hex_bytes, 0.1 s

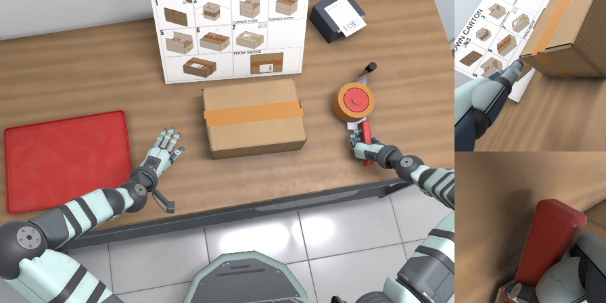R 406 1197 365, 10 54 84, -92 36 -12, 13, tips 14 22 104, 18 45 104, 5 50 105, -10 43 100. L -155 1100 259, 4 99 15, -32 16 -93, 25, tips 47 -87 62, 22 -120 81, 4 -129 86, -14 -120 85. Base. Camera 1222, 1 97 26, 100 -1 0

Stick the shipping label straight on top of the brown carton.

80880080A7FB7E9813FEE800800800800800800800800800800800800800800800800800800B13800800800800800800800800800800800800800800800
